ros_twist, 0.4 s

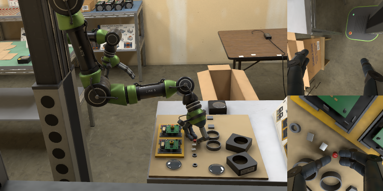R 521 -201 941, 0 0 -100, -65 76 0, 16, tips 0 -17 129, 12 16 131, -12 16 131. L 137 220 1031, 34 0 -94, -94 0 -34, 126, tips 0 75 145, 12 -74 147, -12 -74 147. Base. Camera 489 -1396 1762, -13 88 -45, 99 11 -6

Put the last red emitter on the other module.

right_twist: {linear: {x: 0.000, y: 0.000, z: 0.000}, angular: {x: 0.00, y: 0.00, z: 0.00}}
right_gripper: {position: 0.000}
right_thumb: {thumb_x: 0.000, thumb_y: 0.015, thumb_z: -0.001}
right_index: {index_x: 0.000, index_y: -0.015, index_z: 0.000}
right_middle: {middle_x: 0.000, middle_y: -0.016, middle_z: 0.000}
left_twist: {linear: {x: 0.000, y: 0.000, z: 0.000}, angular: {x: 0.00, y: 0.00, z: 0.00}}
left_gripper: {position: 0.126}
left_thumb: {thumb_x: 0.000, thumb_y: 0.000, thumb_z: 0.000}
left_index: {index_x: 0.000, index_y: 0.000, index_z: 0.000}
left_middle: {middle_x: 0.000, middle_y: 0.000, middle_z: 0.000}
cmd_vel: {linear: {x: 0.000, y: 0.000}, angular: {z: 0.000}}
